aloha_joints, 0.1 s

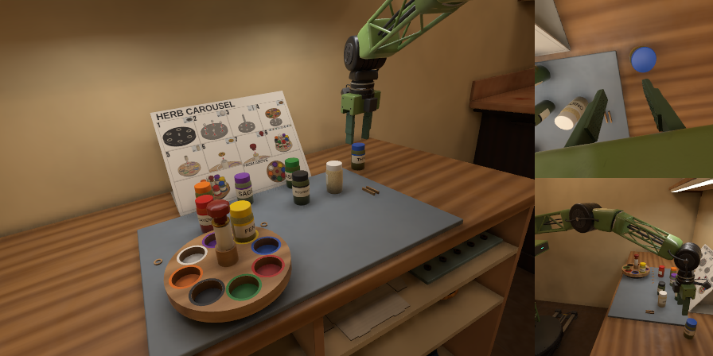R joints 17 75 35 2 66 -25, 1155 -330 114, 8 2 -100, 11 -99 -1, 58. Torso joints 816. Base. Camera 512 258 372, 85 -37 -39, -44 -89 -11
[0.301, 1.311, 0.606, 0.042, 1.155, -0.429, 0.56, 0.816, 0.000, 0.000, 0.000]

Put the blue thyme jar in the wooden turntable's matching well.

[0.335, 1.342, 0.555, 0.154, 1.037, -0.617, 0.56, 0.816, 0.000, 0.000, 0.000]
